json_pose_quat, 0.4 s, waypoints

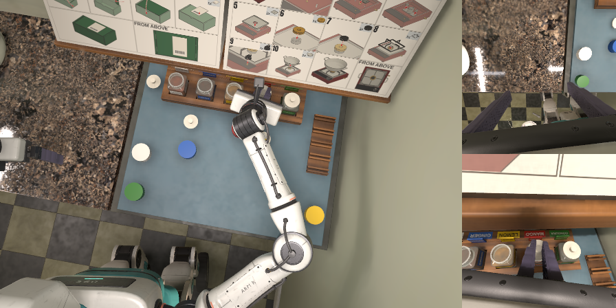R 676 -426 160, 59 -21 -78, -34 -94 0, 14. L 440 175 279, 0 0 -100, 0 -100 0, 128. Base. Camera 332 -328 1158, 15 0 -99, 2 -100 1
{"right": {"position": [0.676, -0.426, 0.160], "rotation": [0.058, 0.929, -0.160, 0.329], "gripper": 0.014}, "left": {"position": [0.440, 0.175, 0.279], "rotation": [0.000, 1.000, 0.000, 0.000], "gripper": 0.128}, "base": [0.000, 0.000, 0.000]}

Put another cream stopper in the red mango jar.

{"right": {"position": [0.675, -0.427, 0.145], "rotation": [0.059, 0.929, -0.161, 0.328], "gripper": 0.000}}
